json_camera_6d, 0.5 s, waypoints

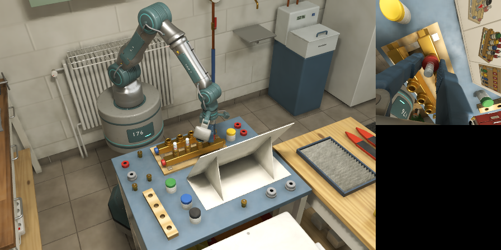R 103 64 1539, 5 78 63, -23 62 -75, 34. Base. Camera 1973, -5 -78 -63
{"arm": {"position": [0.103, 0.064, 1.539], "rotation": [0.973, 0.105, -0.208, -0.228, 0.618, -0.752], "gripper": 0.034}, "base": [0.000, 0.000, 0.000]}

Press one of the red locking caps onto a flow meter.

{"arm": {"position": [0.104, 0.065, 1.539], "rotation": [0.973, 0.107, -0.207, -0.228, 0.618, -0.752], "gripper": 0.044}, "base": [0.000, 0.000, 0.000]}
